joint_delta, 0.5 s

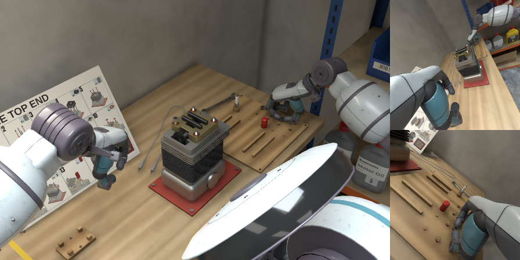R joints 23 67 32 94 82 -73 -23, 613 -711 827, 1 -1 -100, 97 24 0, 2, tips 24 41 133, 27 72 135, 9 55 81. L joints 133 39 -76 119 91 -69 23, 617 -43 1047, 1 0 -100, -49 87 0, 12, tips 24 -35 134, 26 -81 136, 9 -54 93. Torso joints 288. Base. Camera -30 322 1786, 55 -53 -65, -70 -71 -1

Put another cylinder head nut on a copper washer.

R510525519530519465529498t501503499i500497499m500500500 Lt500501500m500500500 B500500500
